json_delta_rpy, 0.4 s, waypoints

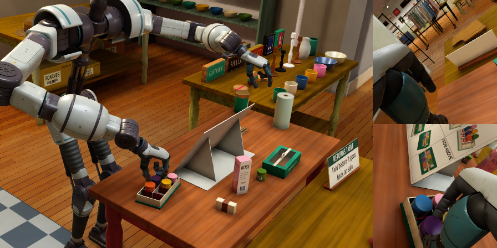R 645 -243 56, 2 3 -100, 48 88 3, 19, tips 22 31 153, 23 84 154, 9 56 79. L 690 471 253, 30 17 -94, -93 -16 -32, 29, tips 21 -24 153, 22 -92 155, 9 -54 93. Base. Camera 1599 -1420 1039, -52 73 -44, 80 60 6

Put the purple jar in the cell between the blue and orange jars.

{"right": {"position": {"x": 0.0, "y": 0.0, "z": 0.5}, "rotation": {"roll": 0.0, "pitch": -0.1, "yaw": -0.4}, "thumb": {"thumb_x": 0.0, "thumb_y": -1.2, "thumb_z": 0.0}, "index": {"index_x": 0.0, "index_y": 1.1, "index_z": 0.0}, "middle": {"middle_x": 0.0, "middle_y": -1.0, "middle_z": 0.8}}, "left": {"position": {"x": 0.2, "y": -0.3, "z": 0.5}, "rotation": {"roll": -0.2, "pitch": 0.1, "yaw": -0.2}, "thumb": {"thumb_x": 0.0, "thumb_y": 0.2, "thumb_z": 0.1}, "index": {"index_x": -0.2, "index_y": 0.1, "index_z": 0.0}, "middle": {"middle_x": -0.3, "middle_y": -0.2, "middle_z": -0.4}}, "base": {"forward": 0.1, "left": -0.2, "turn_left": 0.0}}
